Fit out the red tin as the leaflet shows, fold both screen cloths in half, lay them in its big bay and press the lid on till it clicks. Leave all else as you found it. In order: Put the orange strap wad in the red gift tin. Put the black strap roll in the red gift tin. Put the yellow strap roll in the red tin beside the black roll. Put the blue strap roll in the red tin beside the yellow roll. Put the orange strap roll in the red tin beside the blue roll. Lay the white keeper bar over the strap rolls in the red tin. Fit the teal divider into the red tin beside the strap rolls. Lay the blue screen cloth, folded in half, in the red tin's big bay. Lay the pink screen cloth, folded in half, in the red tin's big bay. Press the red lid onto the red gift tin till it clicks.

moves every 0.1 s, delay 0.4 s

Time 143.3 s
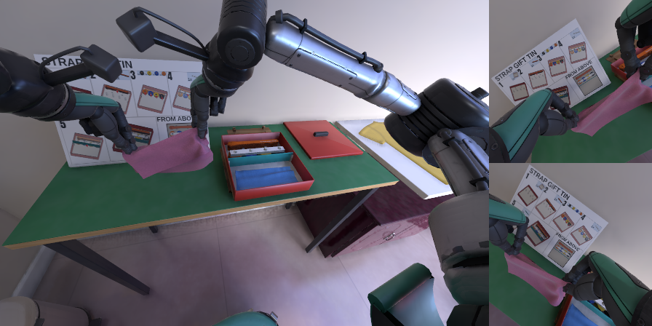C544 R478548330485599496465498594000t515539626i524549625m505548626r490543556l478542551e577524310 L441557322513599504520502402000t514457625i523453625m507445627r490457556l478458552e380533238 E478530

R549501504500501500500 L549501504e531496530
R550501503 L549501504500501500500e534495529
R550501503499501499500 L549501504500501500500e536495527
R549501503499501499500 L549501504500501500500e537496524
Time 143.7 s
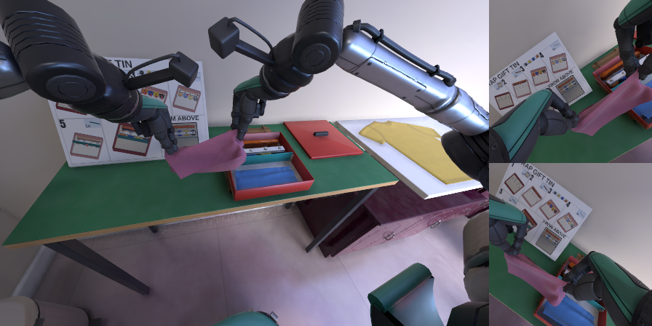C544 R499548332485599496467499594000t515539626i524549625m505548626r490543556l478542551e596526298 L463557323513599504518501402000t514457625i523453625m507445627r490457556l478458552e390531252 E478530

R548501504499501500500 L548501504500501500500e538496521
R545501503499501500500 L545501503500502499500e538495518
R536501502500502499500 L535501502t502489496
R524500502 L524500502500501500500t502487495i499504498m499508496
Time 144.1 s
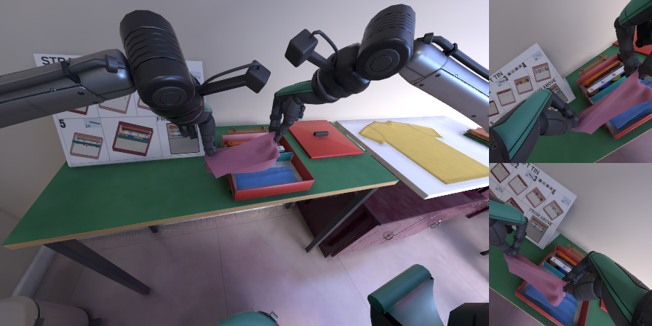C544 R523548333486599496468499595000t515539626i524549625m505548626r490543556l478542551e613529275 L487558325513599503516501401000t514457625i523453625m507445627r490457556l478458552e409528267 E478530

R512499501 L512499501t502490497i499503499m499507497
R503499500499500500500
hold
R499500500 L499500500
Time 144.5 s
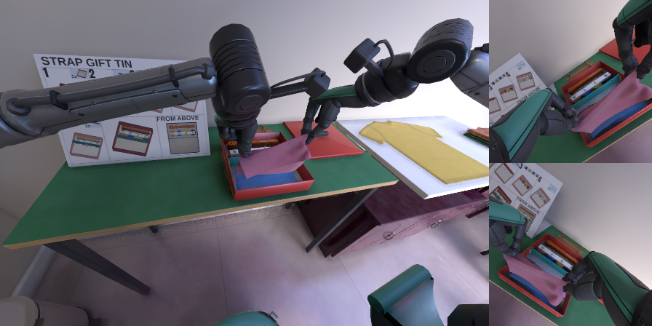C544 R539549334486599496470499595000t515539626i524549625m505548626r490543556l478542551e618530263 L503558325514599502515500401000t514457625i523452625m507445627r490457556l478458552e419527272 E478530

hold
hold
hold
hold
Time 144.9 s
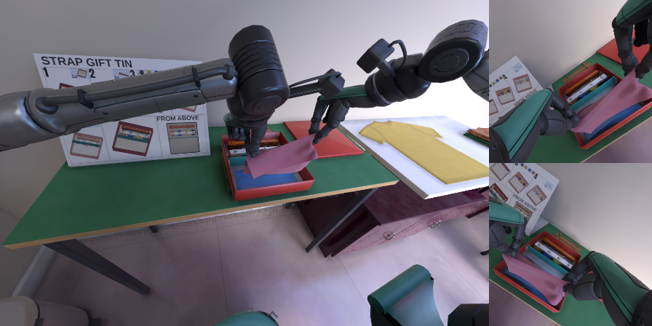C544 R543549334486599496470500596000t515539626i524549625m505548626r490543556l478542551e619530261 L506558326513599502514500401000t514457625i524453625m506445627r490457556l478458552e423527273 E478530

hold
hold
hold
hold
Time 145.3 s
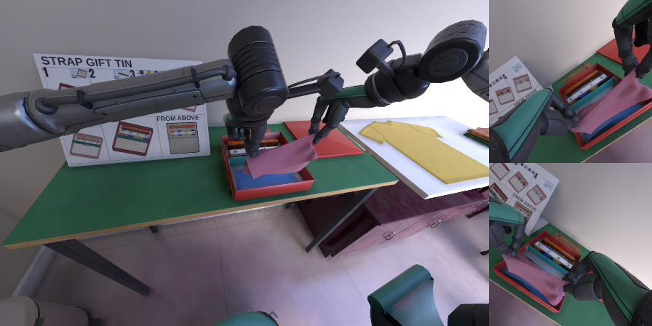C544 R543549334486599496470500596000t515539626i524549625m505548626r490543556l478542551e619530261 L506558326513599502514500401000t514457625i524453625m506445627r490457556l478458552e423527273 E478530

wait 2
R501507497 L500507501
R502515494 L500514501
R502521493 L500519500
R502523492 L500519498
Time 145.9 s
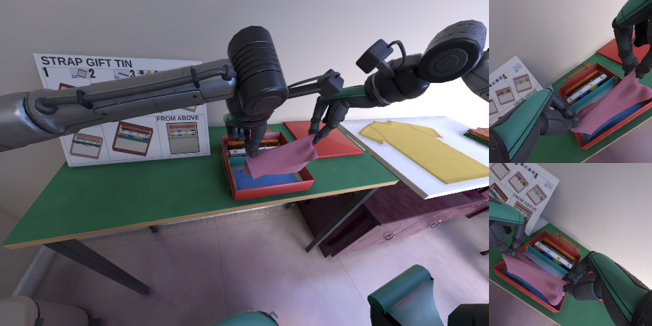C544 R543549334486599496470500596000t515539626i524549625m505548626r490543556l478542551e619530261 L506558326513599502514500401000t514457625i524453625m506445627r490457556l478458552e423527273 E478530

R502522494 L500517494
R501520497 L501513492
R499517506 L500508494
R497514514 L500504497
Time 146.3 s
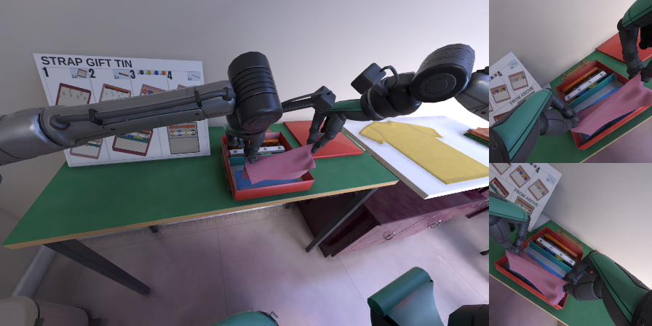C544 R543556332486599496471500596000t515539626i524549625m505548626r490543556l478542551e619531257 L506564326513599502514500401000t514457625i524453625m506445627r490457556l478458552e422529273 E478530

R495513518 L500502499
R495513518 L501501500
R495511516 L502501500
R496508513
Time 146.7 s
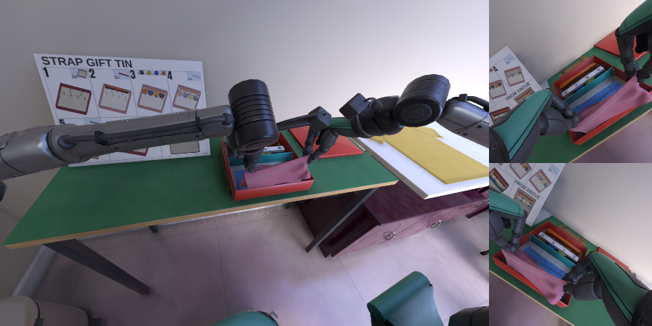C544 R544564333486599496471500596000t515539626i524549625m505548626r490543556l478542551e620530254 L506569323513599502514500401000t514457625i524453625m506445627r490457556l478458552e421532273 E478530

R497505508
L500500500
hold
hold
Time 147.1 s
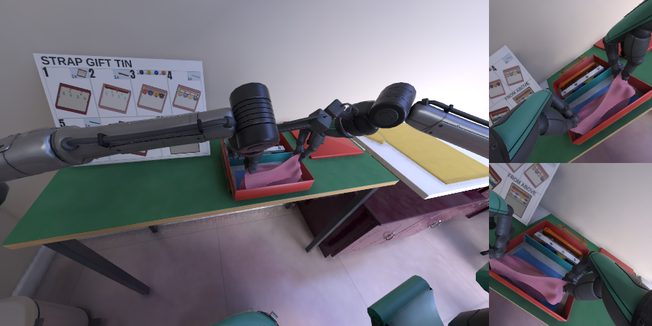C544 R541569341486599495471500596000t515539626i524549625m505548626r490543556l478542551e619530261 L507570323513599502514500401000t514457625i524453625m506445627r490457556l478458552e421533273 E478530

hold
hold
hold
R502505495 L500501499
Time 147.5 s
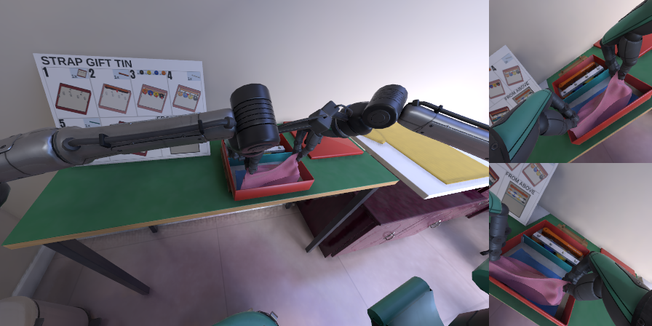C544 R541570342486599496471500596000t515539626i524549625m505548626r490543556l478542551e618530263 L507570323513599502514500401000t514457625i524453625m506445627r490457556l478458552e422533273 E478530

R503510490 L499502499
R504514487 L499504498
R504515488499500500500 L499506500
R501514498496500499500 L497513511496500500500e501503500
R498513510493500498500 L494519523493500499500e504506501
R496514517492500497500 L492523531491500498500e506510502
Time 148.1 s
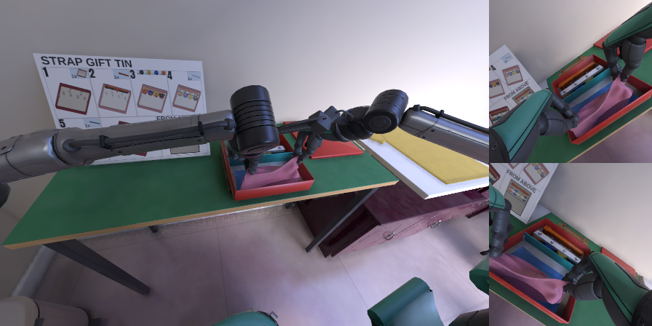C544 R542573339486599496471500596000t515539626i524549625m505548626r490543556l478542551e619530259 L507571323514599502514500401000t514457625i524453625m506445627r490457556l478458552e421533273 E478530

R496513519492500497500 L491525532491500498500t502488496i499504498m500508496e509511502
R497509516492500497500 L493519526492500498500t502486495i498505498l501500499
R498506510493500497500 L496512518493500498500t502485494m499509495
R499503504496500498500 L498506509495500499500t502483494i498506498m499510495
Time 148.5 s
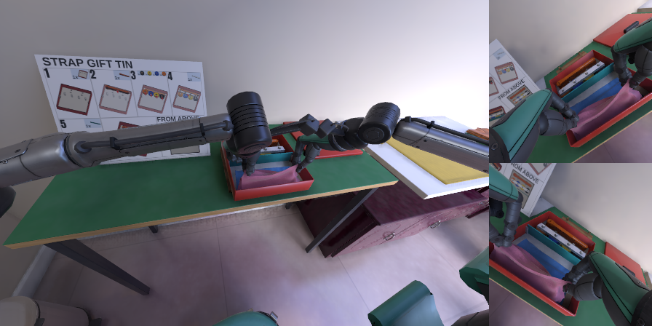C544 R542579339487599490471506595000t515539626i524549625m505548626r490543556l478542551e618530262 L505576328514599497514495401000t514457625i524453625m506445627r490457556l478458552e422535273 E478530

Lt502489496i499504498m499508496
Lt502491497i499503499m500507497
L501499499501500500500
R500498499 L501498499t502490497
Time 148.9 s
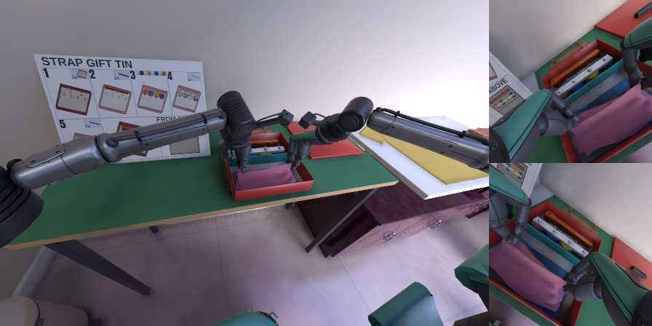C544 R541584345492597478471519594000t515539626i524549625m505548626r490543556l478542551e614532274 L503585339517597483514480403000t514457625i523453625m506444626r490457556l478458551e427539274 E478530

R501491497 L501493497l500500501
R502481494 L502486493
R502472491 L503479488
R503467489 L504474486
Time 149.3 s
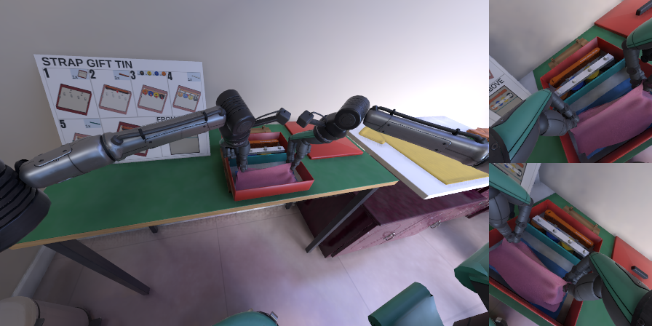C544 R541584346492597477471519594000t515539626i524549625m505548626r490543556l478542551e614532274 L503585339517597482514480403000t514457625i524453625m507445626r490457556l478458551e427539274 E478530

R504465488 L505472485
R503463488 L505471485
R503461489 L505468485e500482501
R504460487 L506467484
